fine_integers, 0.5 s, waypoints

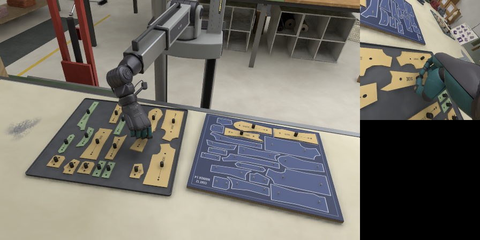R 788 -50 52, 0 -1 -100, 71 70 -1, 0, tips 18 35 104, 19 58 104, 7 32 73, -8 28 67, -17 31 59. Base. Camera 1451 154 685, -78 -8 -62, -14 99 4
78754,-5011,5249,12116,28977,-100,0,1770,3549,10420,1910,5846,10421,651,3244,7338,-813,2834,6723,-1652,3104,5862,0,0,0

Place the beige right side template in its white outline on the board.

77744,7315,5544,18088,25728,-161,0,1765,3815,10200,1982,5353,10193,647,3228,7221,-832,2828,6588,-1599,3105,5983,0,-1,-1
